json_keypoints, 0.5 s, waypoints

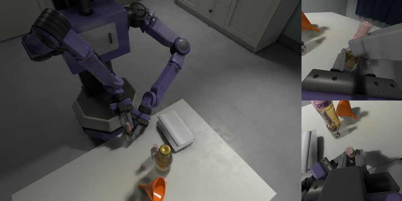R 487 -67 85, 78 -14 -61, -18 -98 0, 22. L 502 -73 36, 41 -88 -24, -90 -43 0, 32. Camera 910 -229 845, -51 34 -79, 56 83 0
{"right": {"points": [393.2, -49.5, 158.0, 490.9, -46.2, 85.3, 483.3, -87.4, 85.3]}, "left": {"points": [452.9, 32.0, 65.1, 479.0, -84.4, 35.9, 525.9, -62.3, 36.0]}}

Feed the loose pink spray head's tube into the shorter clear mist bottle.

{"right": {"points": [405.3, -51.7, 163.9, 494.0, -58.6, 82.8, 490.2, -78.6, 82.9]}, "left": {"points": [451.9, 31.9, 63.9, 482.2, -82.4, 34.8, 520.2, -64.7, 34.9]}}
